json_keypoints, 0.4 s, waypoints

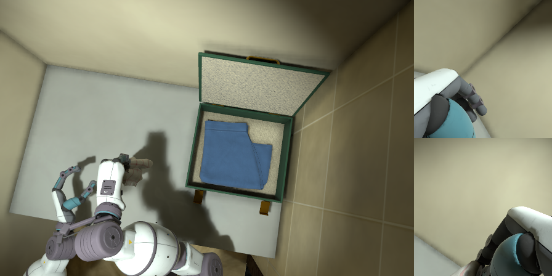R 666 -99 443, 31 -2 -95, 95 -10 31, 0, tips 21 47 155, 30 65 155, 5 61 155. L 644 102 230, 75 -64 -18, -65 -76 0, 61, tips 22 -17 153, 30 -99 154, 6 -98 155. Base. Camera 612 -359 1330, 15 0 -99, -2 -100 0
{"right": {"points": [628.3, -96.5, 556.8, 656.1, -98.2, 439.6, 675.0, -100.2, 445.9], "thumb": [20.6, 47.5, 154.6], "index": [29.8, 64.6, 155.5], "middle": [5.5, 61.1, 154.8]}, "left": {"points": [554.8, 179.3, 251.3, 618.1, 71.7, 229.6, 670.8, 133.0, 230.0], "thumb": [21.6, -17.2, 153.2], "index": [29.8, -98.6, 154.3], "middle": [5.7, -98.2, 154.7]}, "base": [0.0, 0.0, 0.000]}

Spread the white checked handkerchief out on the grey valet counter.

{"right": {"points": [628.7, -96.1, 556.3, 656.3, -97.9, 439.1, 675.4, -99.9, 445.4], "thumb": [25.9, 84.7, 138.0], "index": [28.5, 40.5, 144.7], "middle": [6.9, 49.4, 148.2]}, "left": {"points": [554.7, 179.1, 250.2, 618.2, 71.7, 228.8, 670.7, 133.1, 229.0], "thumb": [20.8, -17.2, 153.2], "middle": [5.7, -97.8, 154.7]}, "base": [0.0, -0.1, 0.000]}
